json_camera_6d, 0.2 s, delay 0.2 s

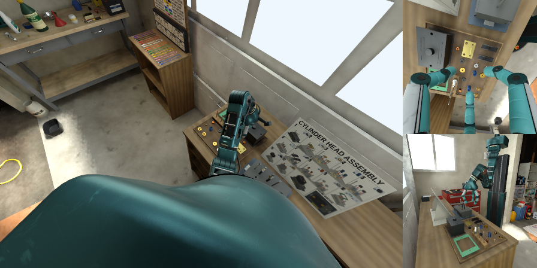R 206 -29 759, 0 51 86, -93 32 -19, 63, tips 0 -40 152, 34 20 152, -34 20 152. Base. Head 30 59. Camera 1716, 0 -51 -86
{"arm": {"position": [0.206, -0.029, 0.759], "rotation": [0.373, 0.798, -0.474, -0.928, 0.322, -0.188], "gripper": 0.063, "thumb": [0.000, -0.040, 0.152], "index": [0.034, 0.020, 0.152], "middle": [-0.034, 0.020, 0.152]}, "base": [0.000, 0.000, 0.000], "head": [0.527, 1.038]}

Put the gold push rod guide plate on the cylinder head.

{"arm": {"position": [0.204, -0.030, 0.759], "rotation": [0.374, 0.798, -0.473, -0.928, 0.323, -0.188], "gripper": 0.063, "thumb": [0.000, -0.040, 0.152], "index": [0.034, 0.020, 0.152], "middle": [-0.035, 0.020, 0.152]}, "base": [0.000, 0.000, -0.035], "head": [0.527, 1.038]}
